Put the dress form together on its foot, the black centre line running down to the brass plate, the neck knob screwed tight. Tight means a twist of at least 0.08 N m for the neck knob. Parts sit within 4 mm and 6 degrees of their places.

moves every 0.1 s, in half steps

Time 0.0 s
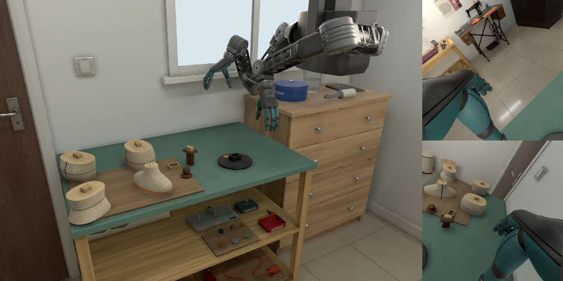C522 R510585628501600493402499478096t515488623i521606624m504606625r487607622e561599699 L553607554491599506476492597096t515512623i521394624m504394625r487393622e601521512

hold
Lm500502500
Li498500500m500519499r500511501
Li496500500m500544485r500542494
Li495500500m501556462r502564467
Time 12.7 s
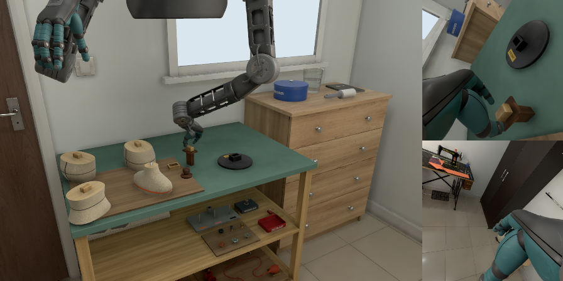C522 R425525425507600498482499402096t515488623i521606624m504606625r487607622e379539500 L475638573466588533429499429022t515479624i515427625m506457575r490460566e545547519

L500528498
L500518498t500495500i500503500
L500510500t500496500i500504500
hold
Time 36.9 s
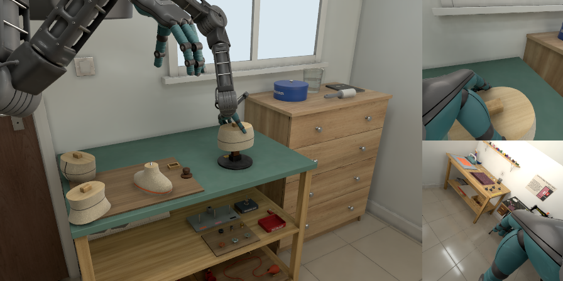C522 R484525408505600505576499436096t515488623i521606624m504606625r487607622e397538407 L527622578545586524550498413096t516516621i522392623m504392625r487393622e501511595

Lt500502499i500498499m500498499r500498499
Lt499504499i500496498m500497498r500496498
L500500500t500507497i499490494m500491493r500490494
L500498500t500512491i499484488m500485489r500487491
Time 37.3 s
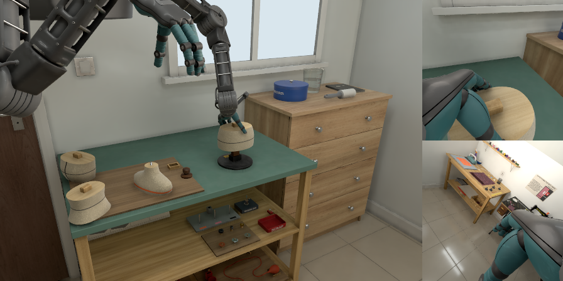C522 R484525408505600505576499436096t515488623i521606624m504606625r487607622e397538407 L527622578545586524550497413096t515520620i522390622m504388623r487388619e501511595

L500484500t502510492i498484487m500491494r500492494
L500466500t500505495i500492493r500496497
L500446500i500502501
L497434497t499497502
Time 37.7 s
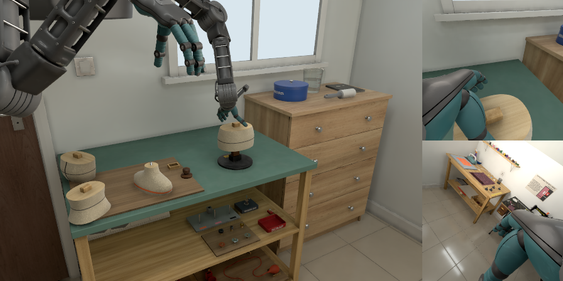C522 R484525408505600505576499436096t515488623i521606624m504606625r487607622e397538407 L527613578546586523550497413096t516527614i521377613m504379616r487379613e501507599

L482440488499498504500i500505503
L465454475496496507500
L444474458493492511500m500501500
L428490446492490515500t500498501i500504503m500505503r500505504
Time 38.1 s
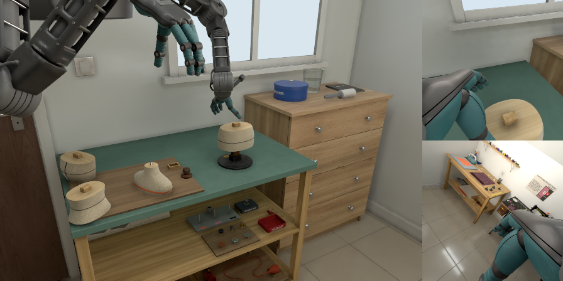C522 R484525408505600505576499436096t515488623i521606624m504606625r487607622e397538407 L518604571539589521554497416096t515526615i521381615m504380616r487380613e501503603

L418502438492492517500t500494503
L416506437490492516500t500496502i500504503m500504503r500506504e504522474
L417510435488490518500t500497502i500505503m500504503r500505503e504522472
L417512435488490518500t500499501i500505503m500504503
